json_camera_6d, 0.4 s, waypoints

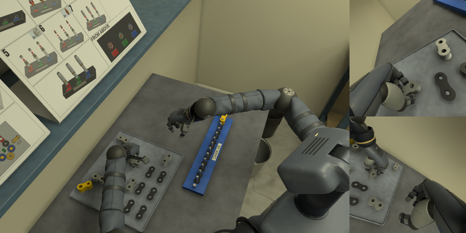R 9 66 1153, -1 67 74, -83 -42 37, 16, tips 15 25 125, 15 70 125, 6 43 74, -10 40 66, -21 40 59. L -173 198 1218, -1 68 74, -22 72 -66, 6, tips 15 -31 124, 16 -60 125, 6 -43 74, -10 -40 66, -21 -39 60. Base. Camera 1056, 1 -68 -74
{"right": {"position": [0.009, 0.066, 1.153], "rotation": [-0.564, 0.606, -0.561, -0.826, -0.423, 0.373], "gripper": 0.016, "thumb": [0.015, 0.025, 0.125], "index": [0.015, 0.070, 0.125], "middle": [0.006, 0.043, 0.074], "ring": [-0.010, 0.040, 0.066], "little": [-0.021, 0.040, 0.059]}, "left": {"position": [-0.173, 0.198, 1.218], "rotation": [0.975, 0.170, -0.142, -0.221, 0.717, -0.661], "gripper": 0.006, "thumb": [0.015, -0.031, 0.124], "index": [0.016, -0.060, 0.125], "middle": [0.006, -0.043, 0.074], "ring": [-0.010, -0.040, 0.066], "little": [-0.021, -0.039, 0.060]}, "base": [0.000, 0.000, 0.000]}

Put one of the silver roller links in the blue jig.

{"right": {"position": [0.009, 0.066, 1.153], "rotation": [-0.564, 0.606, -0.560, -0.826, -0.423, 0.373], "gripper": 0.016, "thumb": [0.015, 0.025, 0.124], "index": [0.015, 0.069, 0.125], "middle": [0.006, 0.044, 0.074], "ring": [-0.010, 0.040, 0.066], "little": [-0.022, 0.040, 0.059]}, "left": {"position": [-0.173, 0.198, 1.218], "rotation": [0.975, 0.170, -0.142, -0.221, 0.717, -0.661], "gripper": 0.001, "thumb": [0.015, -0.034, 0.125], "index": [0.016, -0.057, 0.126], "middle": [0.006, -0.043, 0.074], "ring": [-0.010, -0.040, 0.066], "little": [-0.021, -0.039, 0.060]}, "base": [0.000, 0.000, 0.000]}
